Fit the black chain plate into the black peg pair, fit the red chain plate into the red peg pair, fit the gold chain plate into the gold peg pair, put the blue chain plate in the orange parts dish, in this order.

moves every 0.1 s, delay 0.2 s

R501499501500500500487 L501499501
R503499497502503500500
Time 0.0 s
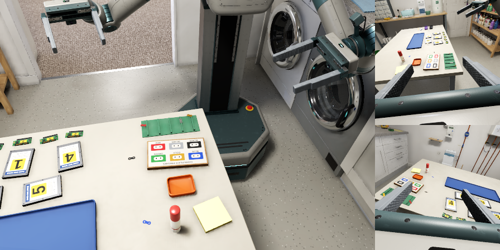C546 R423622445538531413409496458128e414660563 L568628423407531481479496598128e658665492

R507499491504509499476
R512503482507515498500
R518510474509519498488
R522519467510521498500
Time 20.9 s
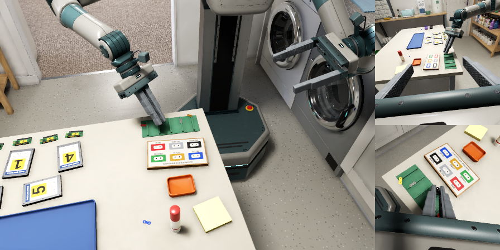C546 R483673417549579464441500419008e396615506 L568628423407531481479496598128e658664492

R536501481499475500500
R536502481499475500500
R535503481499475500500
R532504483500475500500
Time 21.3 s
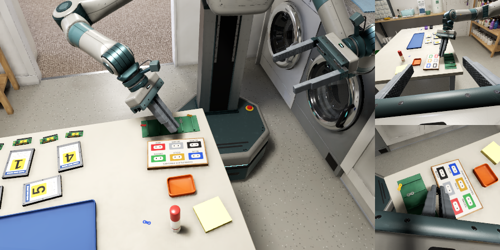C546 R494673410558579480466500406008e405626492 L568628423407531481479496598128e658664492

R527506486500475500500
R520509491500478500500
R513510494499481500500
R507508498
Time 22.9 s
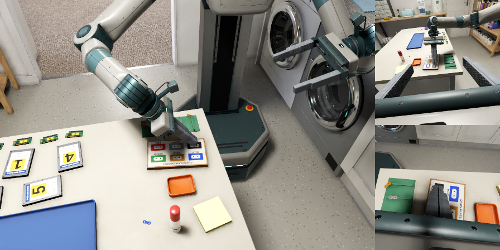C546 R508678402561579507511500401001e425634472 L568628423407531481479496598128e658665492

R501502499
R500502500
R500503500
hold
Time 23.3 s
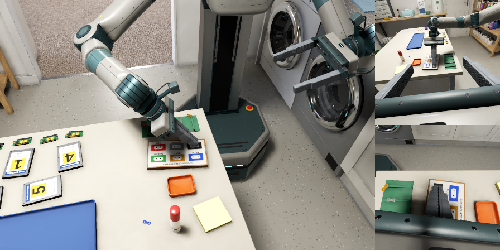C546 R508679402561579504505500400001e424634472 L568628423407531481479496598128e658664492

hold
R501501499
R502500499
R502501498
R502503499
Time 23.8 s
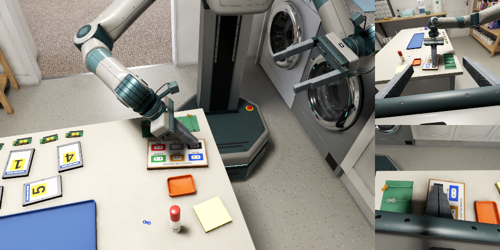C546 R508679401561579504505500400001e424634472 L568628423407531481479496598128e658664492

hold
hold
hold
hold
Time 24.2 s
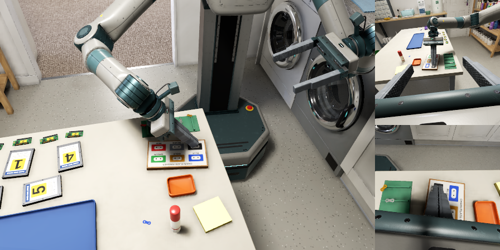C546 R508679401561579503505500400001e425634472 L568628423407531481479496598128e658664492

R502501500500502500500
R503500499500504500500
R503501499
R502503500
hold
R501503501
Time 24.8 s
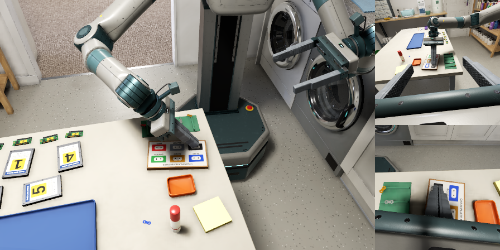C546 R509679401562579502503501400001e424635472 L568628423407531481479496598128e658665492

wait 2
R502501500
R502500499
R502501499
R502503499
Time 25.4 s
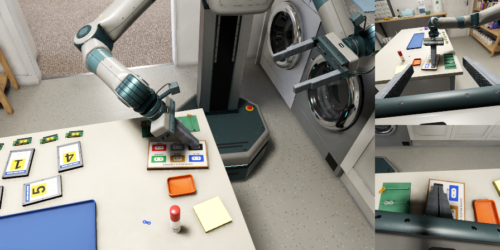C546 R509679400562579501502500400001e424635473 L568628423407531481479496598128e658664492

hold
hold
hold
hold
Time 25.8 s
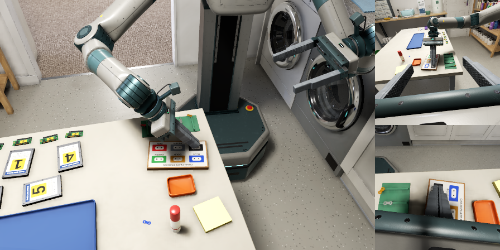C546 R509679400562579501502501400001e425635472 L568628423407531481479496598128e658664492

R502501499499502501500
R502500499499503501500
R502501499
R502503500500502500500
hold
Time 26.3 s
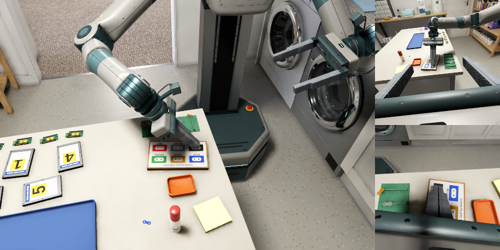C546 R509679400561579500500500400001e425635472 L568628423407531481479496598128e658665492

R502503500500501500500
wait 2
R501500501
R501496501500500500529
R502494501
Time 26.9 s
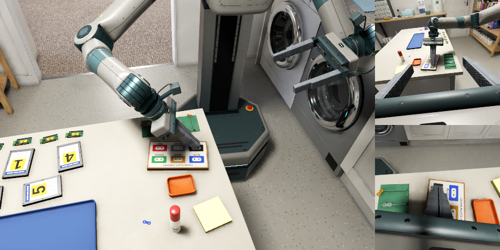C546 R509679399561579499499500400001e425635472 L568628423407531481479496598128e658664492

R503493502
R504493503
R504495503
hold
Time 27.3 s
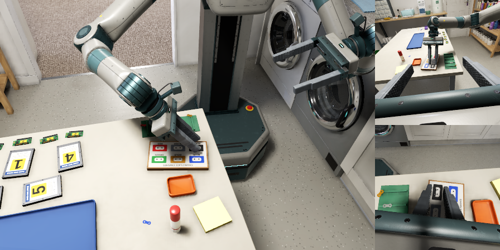C546 R510678399561579500499500400030e425634472 L568628423407531481479496598128e658665492

hold
hold
hold
R502501503500499498483
R502504504500497496500
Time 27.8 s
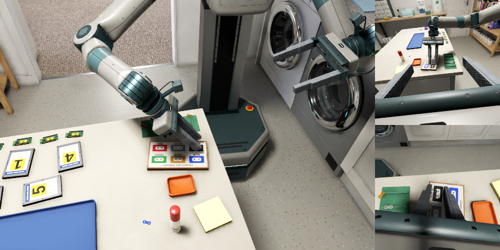C546 R511677400561579499499500400030e424634472 L568628423407531481479496598128e658664492

R502505504
R501505503
R501504502
R501504502
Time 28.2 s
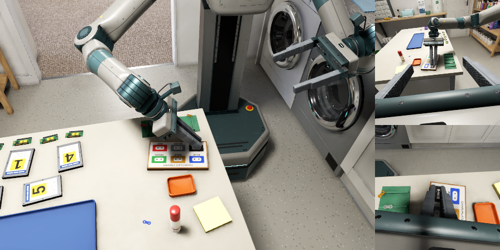C546 R511678400564577501501500400013e425635473 L568628423407531481479496598128e658664492

hold
hold
R501501501500500500496
hold
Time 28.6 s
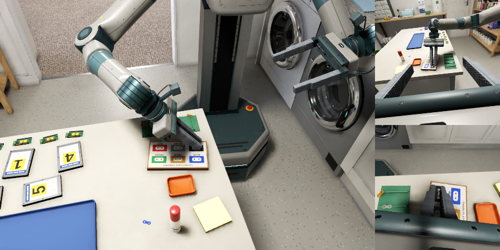C546 R511679401564577501501500400013e425636473 L568628423407531481479496598128e658664492

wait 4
R501501503
R501501505
R501501507
R500501509
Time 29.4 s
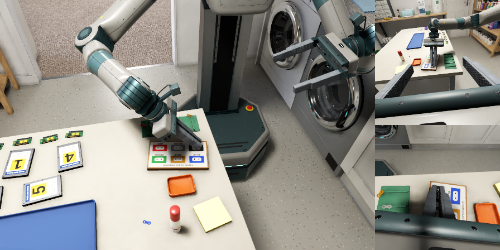C546 R511679401565576501501500400007e425636473 L568628423407531481479496598128e658664492

R500501508
R500501508
R501501506500503500500
R501501505500506500500
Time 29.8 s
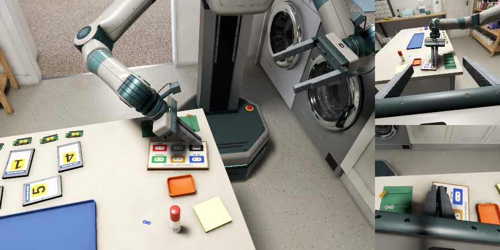C546 R511679402565576501501500400007e423636474 L568628423407531481479496598128e658664492

R501501503500511500500
R500501502500516501500
R500501500500520501500
R500501500500523501500
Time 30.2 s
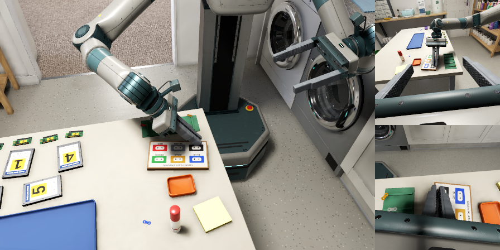C546 R511679404565576497496500400007e421636477 L568628423407531481479496598128e658665492

R499501499500524500500
R500501499500525500500
R500501499501525500500
R500501500501525500500
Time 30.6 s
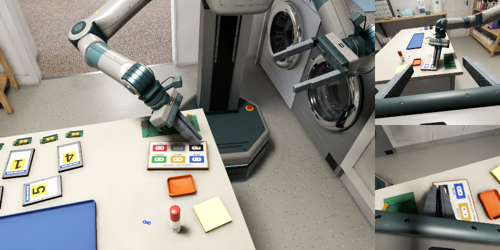C546 R511679403562577482473500404007e417636482 L568628423407531481479496598128e658664492

R500501500500525500500
R500501500500525500500
R499501500500525500500
R499501499500525500500
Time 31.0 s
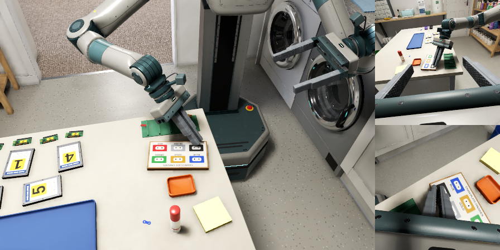C546 R511679403555577467448500414007e414636486 L568628423407531481479496598128e658664492

R499501499500525500500
R499501499500525500500
R499501500500526500500
R499501499500526500500
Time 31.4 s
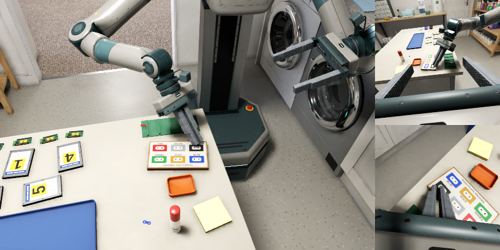C546 R510679402544577453427500431007e415640487 L568628423407531481479496598128e658664492

R500501500500526500500
R499501500501526500500
R499501500501526500500
R499501500500525500500
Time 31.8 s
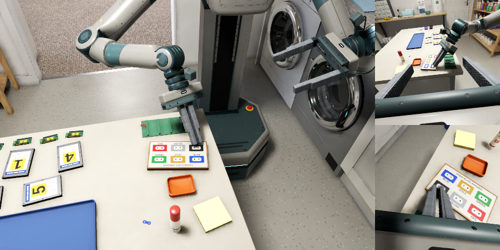C546 R510679402530576443411500454007e420646486 L568628423407531481479496598128e658664492

R499501500500524500500
R499501500500522500500
R499501501500519500500
R499501501501514500500
